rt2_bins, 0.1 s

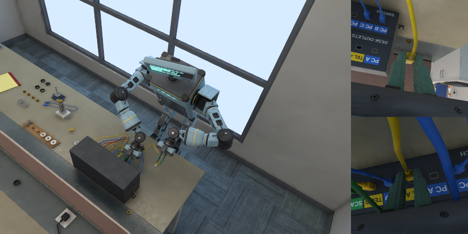R 631 20 56, 71 -1 -70, 0 100 -1, 13. L 552 222 180, 71 -1 -70, 1 100 0, 13. Base. Camera 1348 673 1568, -62 -30 -72, -55 83 12

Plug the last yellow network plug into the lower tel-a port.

0 131 128 128 128 128 128 255 128 128 128 128 128 128 255 128 128 128
